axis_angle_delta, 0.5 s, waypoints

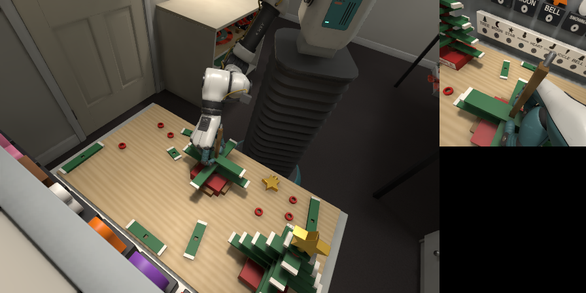R 517 -314 112, 10 34 -93, 92 -40 -5, 13, tips 17 27 107, 18 65 108, 7 45 62, -10 43 56, -22 41 51. Base. Camera 907 -302 637, -64 -1 -77, -15 98 11

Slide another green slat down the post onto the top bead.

position: 0.0 0.0 0.0; gripper: 2.3; thumb: -0.1 -0.6 -0.1; index: -0.2 0.8 -0.1; middle: 0.0 -0.2 0.7; ring: 0.0 -0.2 0.4; little: 0.1 -0.2 0.5
base: 0.0 0.0 0.0
